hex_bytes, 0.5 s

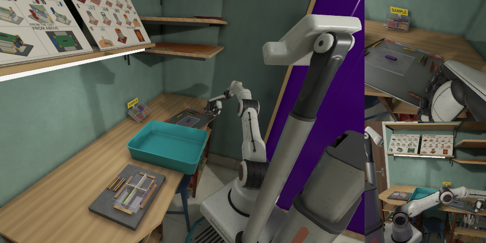R 260 637 1228, -16 92 -36, -80 9 59, 3, tips 24 49 154, 25 85 156, 9 62 105, -14 57 94, -31 56 84. Base. Camera 652, 2 49 87, 100 -4 0

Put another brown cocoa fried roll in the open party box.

7D1811878800800800FC0800800800800800800800800800800800800800800800800800800
